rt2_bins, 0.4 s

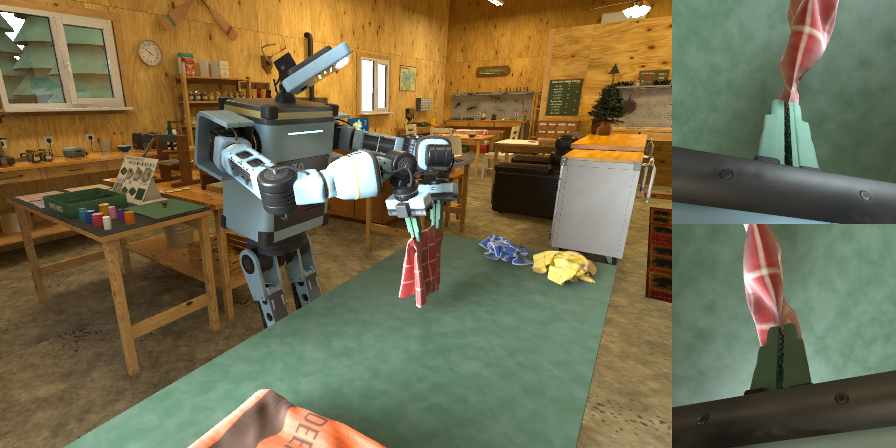R 546 -58 1025, 16 23 -96, 99 0 17, 3. L 546 69 1025, 16 -30 -94, -99 0 -17, 3. Base. Camera 1005 -1000 1374, -59 75 -29, 79 61 -2

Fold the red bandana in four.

0 128 128 128 128 128 128 252 128 128 128 128 128 128 249 114 169 128
